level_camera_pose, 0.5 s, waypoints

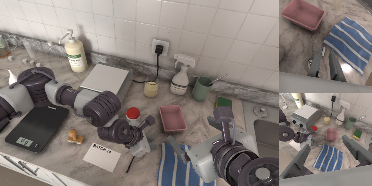R 148 377 214, -14 64 75, 90 -24 37, 104. L 81 617 293, 61 77 19, 29 0 -96, 22. Camera 665, 3 74 67, 100 -4 0
R537594304486564575590476537104 L520654323561577519529500404022

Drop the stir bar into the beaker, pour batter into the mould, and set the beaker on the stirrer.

L522659324562577518528500404022
